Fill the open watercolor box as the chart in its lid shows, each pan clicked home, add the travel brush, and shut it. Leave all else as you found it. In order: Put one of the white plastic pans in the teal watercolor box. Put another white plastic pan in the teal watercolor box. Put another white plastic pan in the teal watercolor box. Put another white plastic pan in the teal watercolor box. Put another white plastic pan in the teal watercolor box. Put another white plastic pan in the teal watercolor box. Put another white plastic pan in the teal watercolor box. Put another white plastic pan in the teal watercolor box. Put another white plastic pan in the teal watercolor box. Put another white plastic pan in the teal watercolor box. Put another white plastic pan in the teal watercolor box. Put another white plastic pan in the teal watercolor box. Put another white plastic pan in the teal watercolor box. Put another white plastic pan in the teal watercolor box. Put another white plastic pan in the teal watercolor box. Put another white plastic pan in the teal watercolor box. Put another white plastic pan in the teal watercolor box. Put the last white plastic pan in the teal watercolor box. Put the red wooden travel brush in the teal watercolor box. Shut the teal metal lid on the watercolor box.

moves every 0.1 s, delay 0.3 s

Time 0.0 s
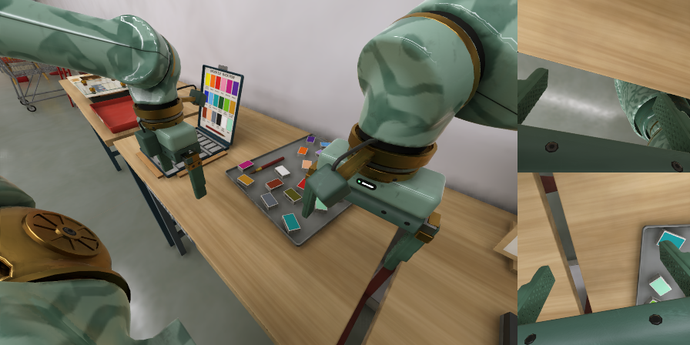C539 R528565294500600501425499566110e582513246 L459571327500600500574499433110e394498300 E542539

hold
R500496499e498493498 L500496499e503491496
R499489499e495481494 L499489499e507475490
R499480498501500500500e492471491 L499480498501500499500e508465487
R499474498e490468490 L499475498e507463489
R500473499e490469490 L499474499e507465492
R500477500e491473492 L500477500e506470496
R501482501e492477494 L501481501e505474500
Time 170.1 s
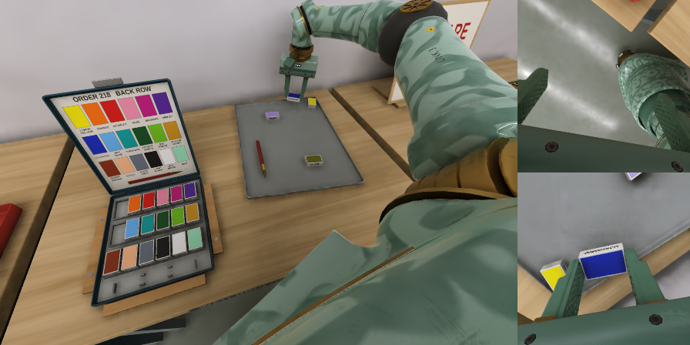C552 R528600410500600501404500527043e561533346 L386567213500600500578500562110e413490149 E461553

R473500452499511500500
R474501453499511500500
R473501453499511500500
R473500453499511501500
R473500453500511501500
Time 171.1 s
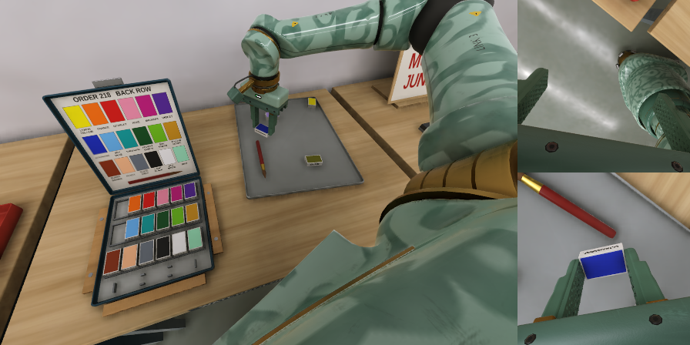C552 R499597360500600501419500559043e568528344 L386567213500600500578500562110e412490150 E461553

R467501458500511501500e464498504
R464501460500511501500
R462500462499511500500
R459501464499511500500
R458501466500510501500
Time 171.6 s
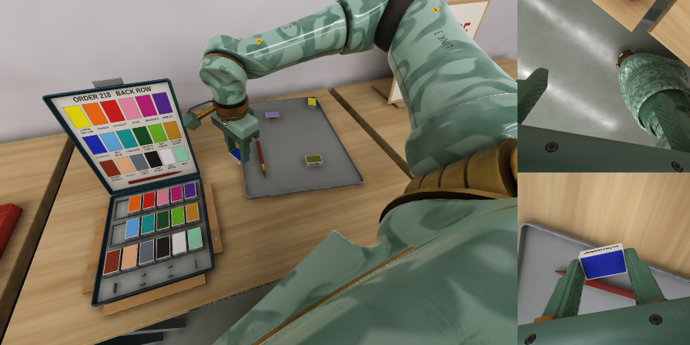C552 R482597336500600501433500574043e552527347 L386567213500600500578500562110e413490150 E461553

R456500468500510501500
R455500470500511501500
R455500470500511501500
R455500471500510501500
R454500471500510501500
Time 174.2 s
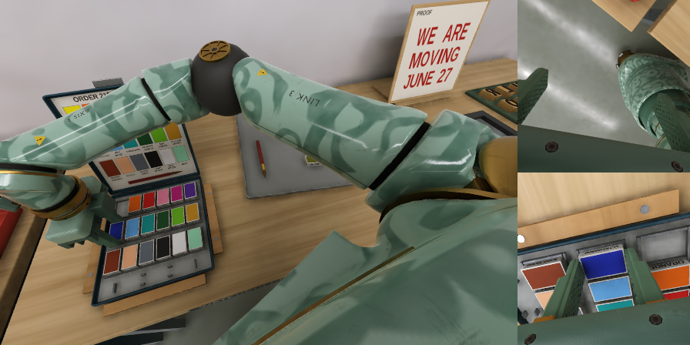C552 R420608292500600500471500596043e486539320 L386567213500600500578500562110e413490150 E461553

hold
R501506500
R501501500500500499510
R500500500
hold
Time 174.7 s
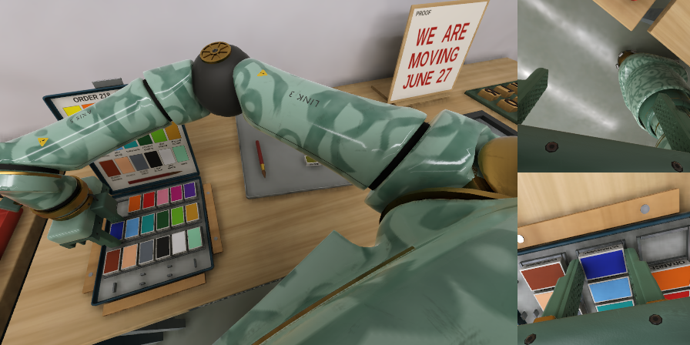C552 R420608292499600500471500596043e485540320 L386567213500600500578500562110e412490150 E461553

R501499499
R501498499
R501491500
R502482501
R511476507
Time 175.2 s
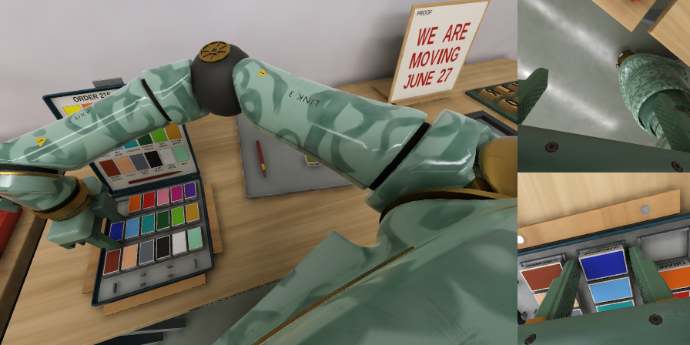C552 R421608292500600500471500596053e486539320 L386567213500600500578500562110e413490150 E461553

R523474514
R534483521
R541493526
R544499528
R545500528
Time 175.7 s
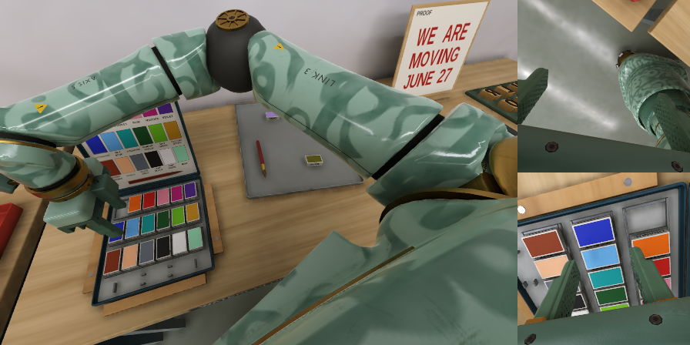C552 R427598296499600500471500596053e491533325 L386567213500600500578500562110e413490150 E461553

R546500528
R546500529
R545500529500501499500
R544500528500502499500
R543500530500504499500
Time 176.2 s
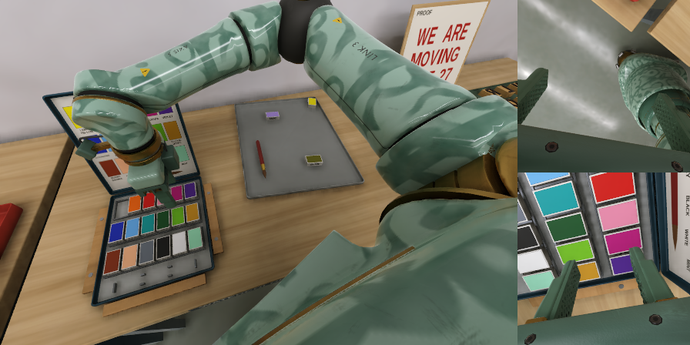C552 R452597312499600500471500596053e514529340 L386567213500600500578499562110e413490150 E461553

R542501531500505499500
R542501533500505499500
R540500535500505499500
R538500536500506499500
R537500537500506499500
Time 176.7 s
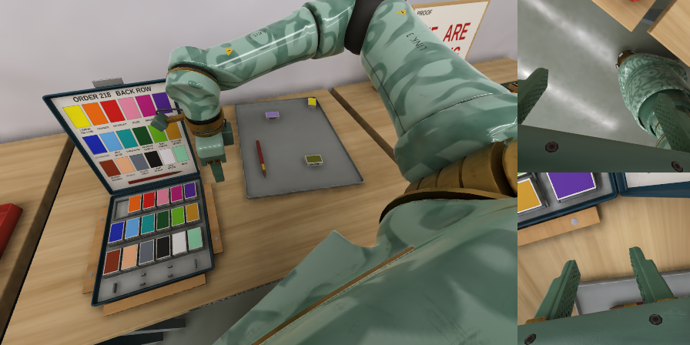C552 R475597328499600500477500597053e541529347 L386567213500600500578499562110e413490149 E461553

R536500539500506500500
R534500540500506500500
R533500540501506499500
R533499541501506499500
R532499541501506499500
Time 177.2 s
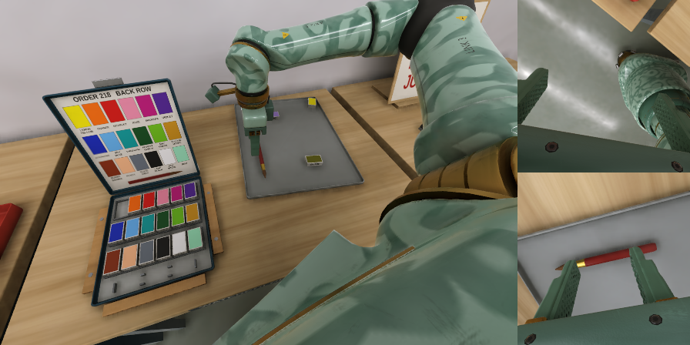C552 R496597349499600499488501599053e565530345 L386567213500600500578500562110e413490149 E461553

R532500542501506500500
R532500541500505500500
R532500542500506499500
R532500541501506499500
R531499540501505500500
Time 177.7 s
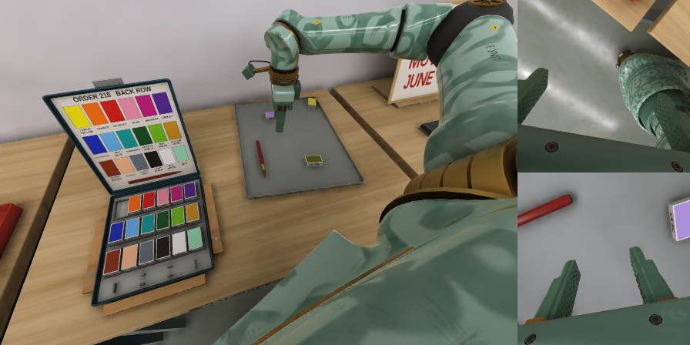C552 R514597372499600500499500600053e578532341 L386567213500600500578500562110e413490149 E461553

R531499541501505500500
R532500542501506500500
R530500540501505499500
R527500537501503499500
R523503531501502500500
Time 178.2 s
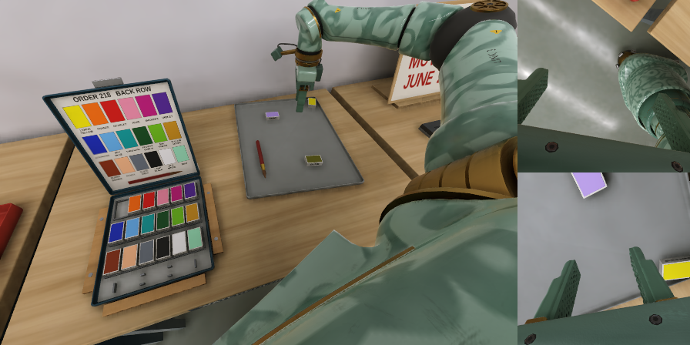C552 R532597394500600499510501599053e579534341 L386567213500600500578500562110e413490150 E461553

R518505525
R511509516
R505511508
R501506503
R500501501
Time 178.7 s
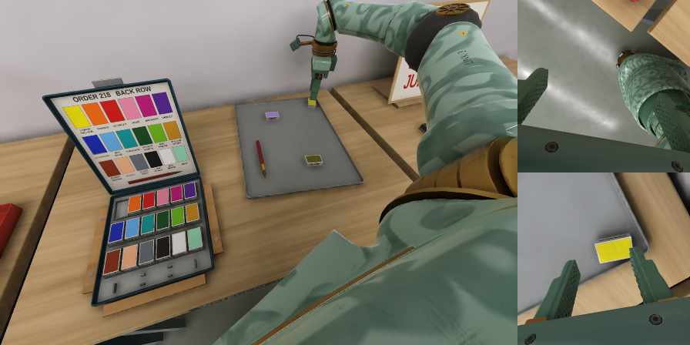C552 R545599411499600499515501599053e571535344 L386567213500600500578500562110e413490149 E461553

hold
hold
R500507501500501500500
R501515502
R501515501
R501511500
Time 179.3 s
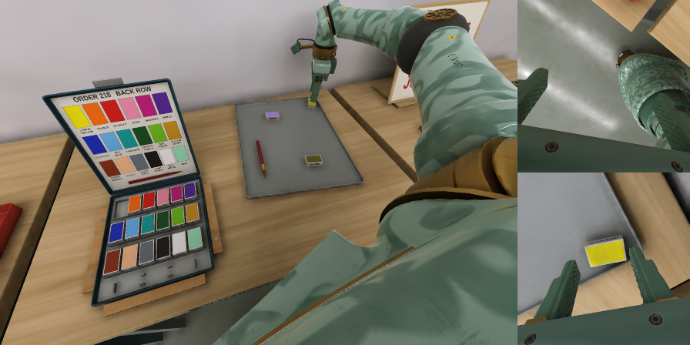C552 R546601413500600500515500599053e569537345 L386567213500600500578500562110e413490150 E461553

hold
R500501500
R500500500
R500500500500500500477
hold
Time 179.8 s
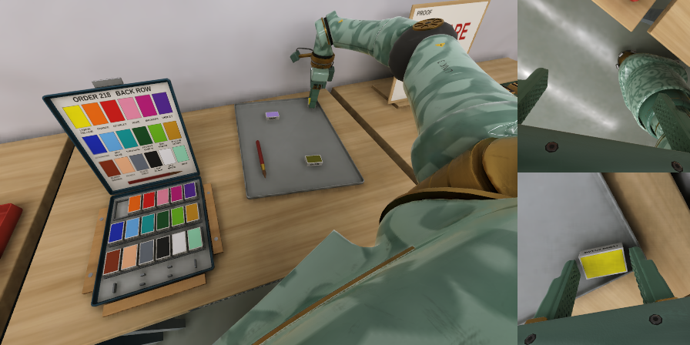C552 R546608413500600500516500599053e567540345 L386567213500600500578500562110e413490150 E461553

hold
hold
R500494499
R500486499
R496479494
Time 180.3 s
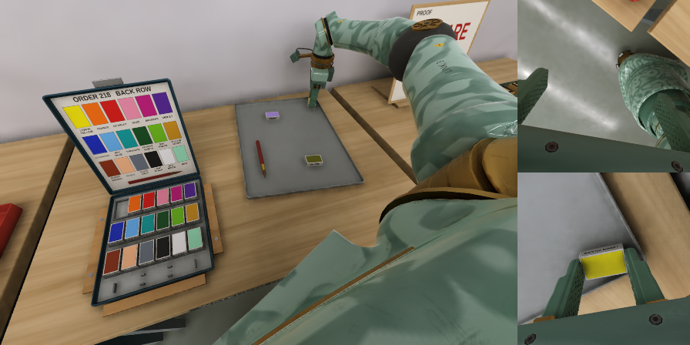C552 R546608413500600500516500599043e567540345 L386567213500600500578500562110e413490150 E461553

R489474484e516482494
R481478473500499500500
R474488463499498500500
R470497459499497500500
R468500457499496500500
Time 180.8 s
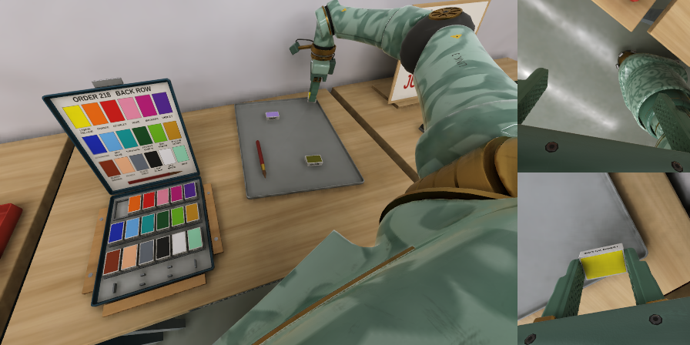C552 R544600410500600500516500599043e571535344 L386567213500600500578500562110e413490149 E461553

R468501457499496500500
R468500457499496500500
R469500457499496500500
R469500458499496501500
R468501457499495501500
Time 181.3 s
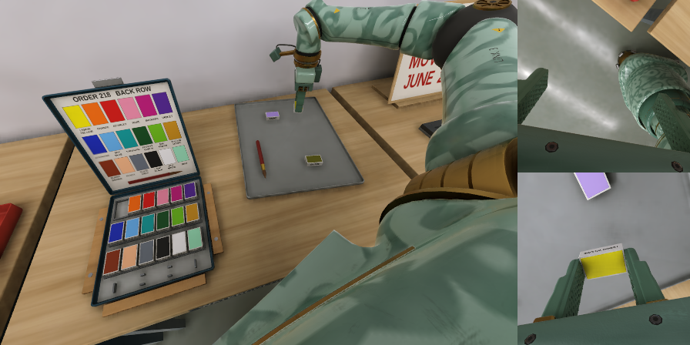C552 R527597389501600501509499600043e580533340 L386567213500600500578500562110e413490150 E461553

R468501458500495500500e488495505
R467500457500495500500
R468500457499496500500
R468501458499496500500
R468500458499495501500
